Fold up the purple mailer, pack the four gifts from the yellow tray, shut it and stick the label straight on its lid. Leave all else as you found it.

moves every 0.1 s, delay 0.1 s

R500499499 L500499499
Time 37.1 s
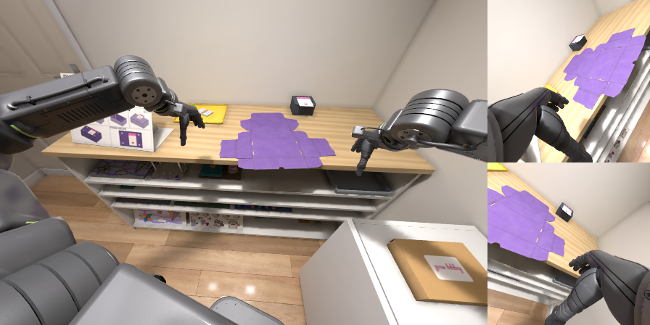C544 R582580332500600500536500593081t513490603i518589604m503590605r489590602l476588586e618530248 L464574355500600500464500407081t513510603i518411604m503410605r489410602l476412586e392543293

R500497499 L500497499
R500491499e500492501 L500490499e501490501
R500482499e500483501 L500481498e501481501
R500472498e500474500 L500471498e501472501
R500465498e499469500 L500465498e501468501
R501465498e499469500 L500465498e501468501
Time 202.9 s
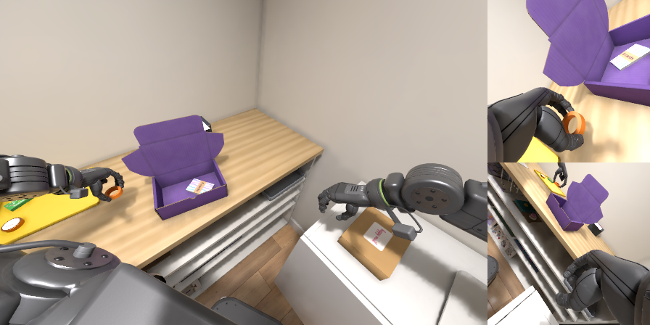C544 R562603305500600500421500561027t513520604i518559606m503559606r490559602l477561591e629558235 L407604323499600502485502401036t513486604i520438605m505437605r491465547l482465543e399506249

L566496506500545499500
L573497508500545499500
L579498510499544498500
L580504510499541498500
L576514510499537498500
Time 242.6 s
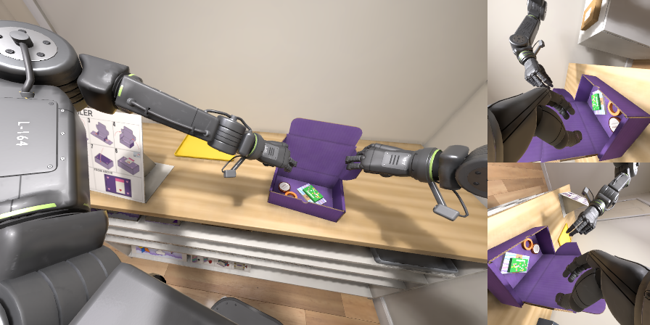C544 R578578325515577561408489537027t513519604i520559605m505559605r492534555l482533550e630553226 L530588332531582548407516533028t513481604i520441605m506440605r491466555l482468550e429521315

R469452515493536520500 L504501473468471490500
R470452515494536521500 L499503484469470490500
R474456518494537520500 L494507498469470490500
R478462521494537520500 L489509509468471491500
R485471526493537520500e476473541 L486512516468471491500
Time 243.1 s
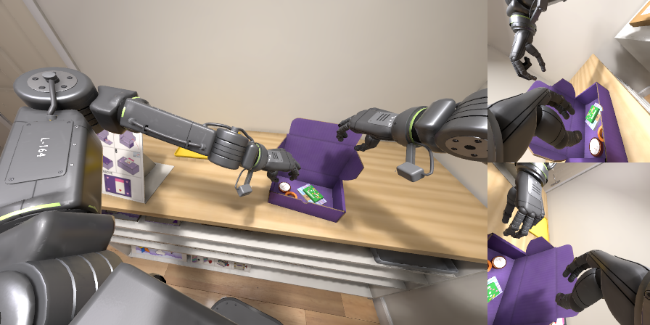C544 R568561331519588544440474576027t513519604i520559605m505559605r492533556l482533550e626544240 L531589324528594522406531485028t513481604i520441605m506440605r491466556l482468550e425535320

R492479530493536520500e475476538 L484512520468471491500
R499487534493536520500e474480536 L483513522469470491500
R504493537493536519500e473485535 L483513523469470491500
R506497533494531516500e476486528 L482514523469471491500
R505499524496523512500e482487519 L482514523469471491500
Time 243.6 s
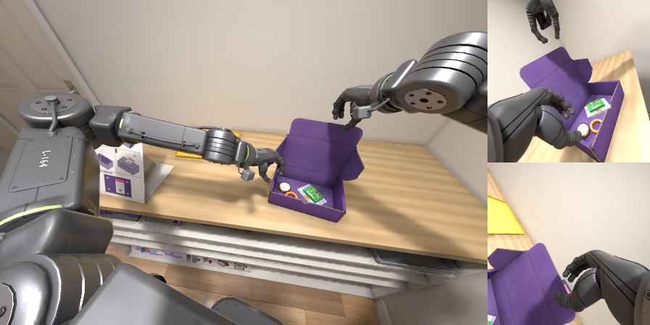C544 R566555343512595527489474596027t513519604i520559605m505559605r492533556l482533550e617536254 L525594331536593494425525438028t513481604i520441605m506440605r491466556l482468550e418544318

R503499513498514507500e488488510 L485517520470472491500
R502500505e494494505 L490522517471473492500
L499527510477478494500
L510532503
L514528498493493498500
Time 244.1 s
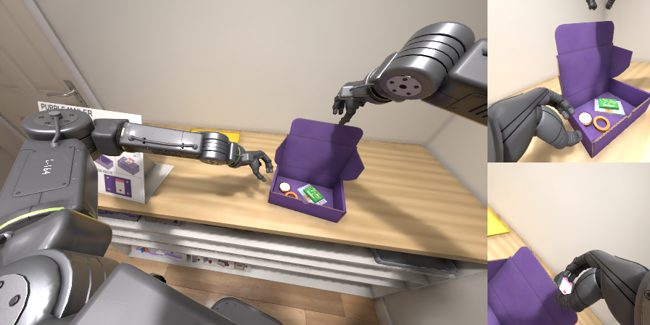C544 R566555347508597523507477597027t513519604i520559605m505559605r492533556l482533550e612532259 L522602337551582475453503412028t513481604i520441605m506440605r491466556l482468550e414551317

L511518497498497499500
L506508497
hold
hold
hold
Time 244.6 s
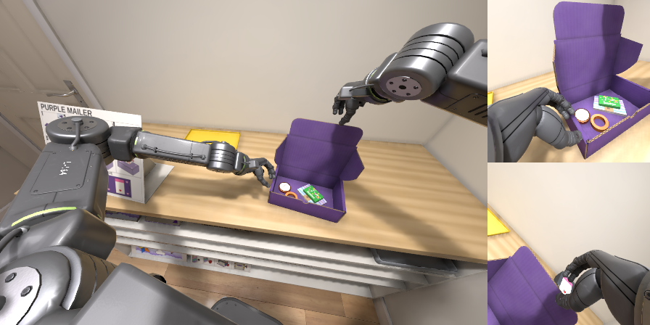C544 R566555347508597523507477597027t513519604i520559605m505559605r492533556l482533550e612532259 L525608337553581475457500410028t513481604i520441605m506440605r491466556l482468550e418556319

R500501500m500499500 L501500499
R501509503t500504500i500496500m500495500 L501503501
R502519507500499500500 L501506503
R503525508t500504500i500496500m500494500 L501508503
R503525507t500504500i500496500m500494499 L501509502
R502520505i500496500m500494499 L500508500
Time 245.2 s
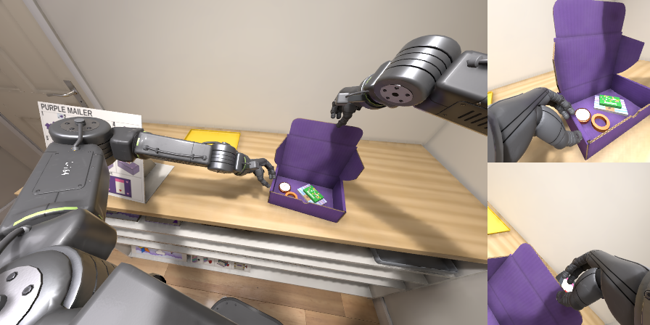C544 R567559349508597523506477597019t513523604i520555605m505554606r492533556l482533550e612534260 L525610338553581475457500410028t513481604i520441605m506440605r491466556l482468550e419557319

R501514502t500503500i500496500m500495500
R501508501t499503500i500496500m500496500 L500505498i499499500
Rt499504500i500496500m500496500
R500502499502500499500t500504500i500495500m500495500
R499501496504500499500t500504500i500495500m500495500
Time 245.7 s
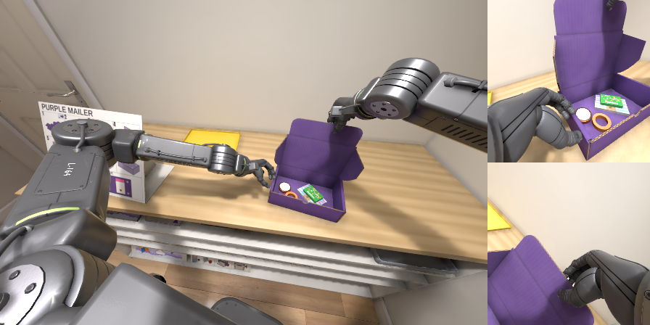C544 R568565351508597523506477597008t512528604i520550605m505546605r492533556l482533550e612537261 L525611338554580475457501410028t513481604i521441605m506440605r491466556l482468550e419558320

R498501493509500497500t500504500i500495500 Li498499501
R497502489514500495500i500496500
R496504486522500492500t501507497i499497498m500497498r500500499e512509487 Li497499501
R495506483528500490500t502514494i498493496m499494496r500500498l500500498
R494509480533500489500t502520491i497490495m499491494r500500497l501500498
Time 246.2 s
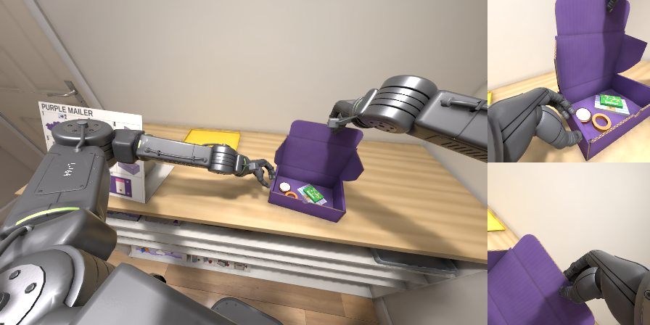C544 R567565349513593535505464593001t513531605i521546606m506542605r492533556l482533550e615539259 L525610338554580475457501410028t513481604i521441605m506440605r491466556l482468550e419558320

R493511479534500488500t501518493
R493515479535499488500t501516494r500500498l501501498
R493519481534499488500m497490495r500500498e505539499
R493524483533499489500i497488495m497489494r500500498l500500498
R494528486532499489500t501516493i497489496m497490495r500500498l500500498e500556500
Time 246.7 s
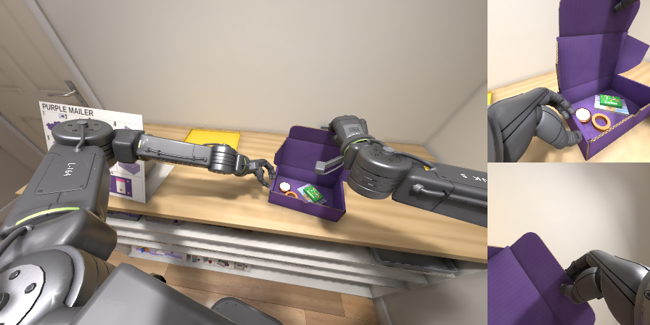C544 R565567343526566571496427569000t514535603i521547605m507543605r492533552l483534547e620549256 L525610339554580475457502410028t513481604i520440606m506440605r491466556l482468550e419558321

R495531490531499490500e498564498
R497532493531499489500r500500498l500500498e495570494 Li498501500
R498531496528500490500e492564493
R498529498525500491500e490556493
R499527500521500492500r500501499l500501499e489544495
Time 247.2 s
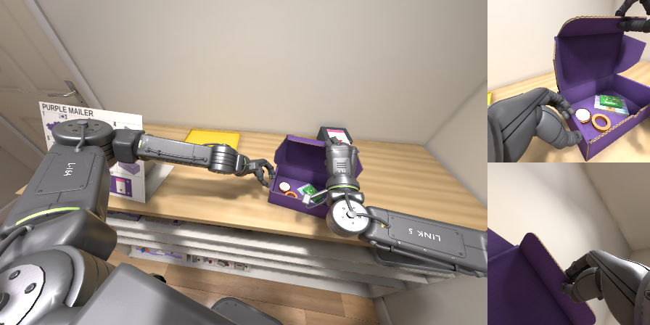C544 R564575339532528591485407534000t514536603i519548606m507544606r492533549l482533544e619571255 L525610339554580476457502410028t513481604i520441605m506440605r491466556l482468550e419558320

R500525502517500494500e490535496
R500523504513500495500e490528498
R501521506510500496500i499491496r500501499l500501499e490523499
R500516505506500497500t500518491e493516499
Li499500500
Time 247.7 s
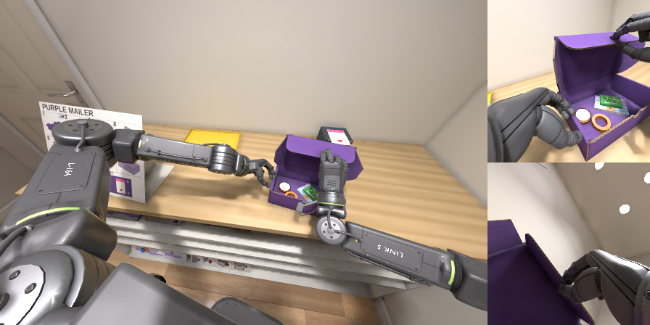C544 R564583340533503594477403511000t514533604i520546605m507545606r492534548l482535543e615585254 L525610339554580476457502410028t513481604i520440605m506440605r491466556l482468550e419558320

Rt500518491i498492497r499501499
hold
hold
hold
Re499508495
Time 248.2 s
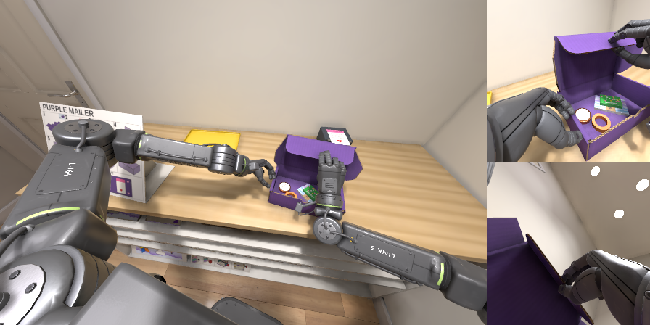C544 R564584340533498594475403507001t515532604i520547605m507546606r491536547l482535543e614587254 L525611339554580476457501410028t513481604i520440605m506440605r491466556l482468550e419558321

Re496522487 Li499500501
Re492535479
Re488543474
Rt499519491i498492497r500501500e483547471
Re478547471
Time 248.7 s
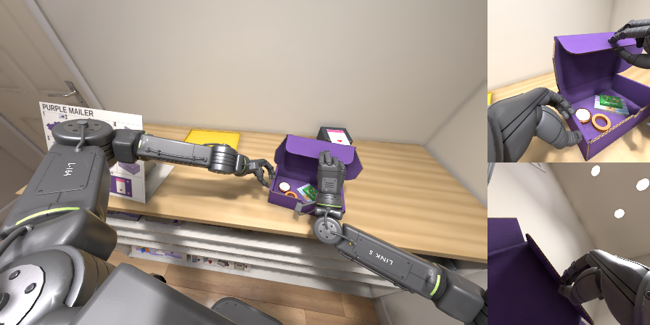C544 R564584341533498594476403507002t515532604i520547605m507546606r491536547l482535542e612595249 L525610339554580476457501410028t513481604i520441606m506440605r491466556l482468550e419558321

Re473547471
R499504501t499515494i499494498m498490496e470545472 Lt500502500i498498500m500498500
R499502499t500506498i500498499m499496498e475534478 L499504499t500508500i498491500m500493500
R498498497497500500500t501500500i500501500m500501500e484521485 L499502499t500511500i498486500m500490500
R498493495496500501500t501499500i500501500 L498499500i498484500
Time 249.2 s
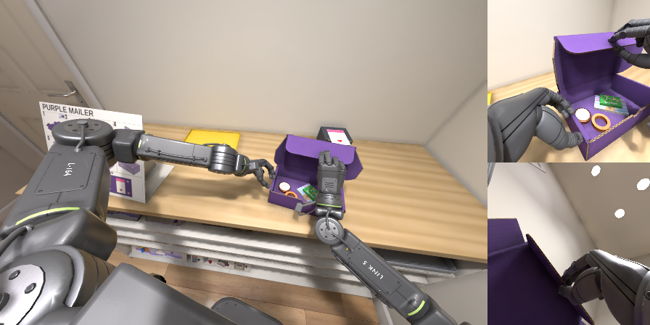C544 R564584340533499594476403508003t514532604i520548605m507546606r491536547l482535543e603611239 L525610339554580475457501410035t513485605i520439605m506436605r491466556l482468550e419558321

R497488493496500501500t500498500i500501500m500502500 L496495501i498484500
R496485490495500502500t500497500i500502500m500502500e500501496 L492488502i498487499e494487497
R494482485495500502500t500494500i500504499m500506499r500499501l500500501e503499495 L488480502
R491480476493500502500t499489500i500510499m501512499r500498503l500499503e505498493 L479471504i501503500
R491480469490499503500t499484501i500516499m499516500r500497504e509495490 L471464508501500500500i502507501
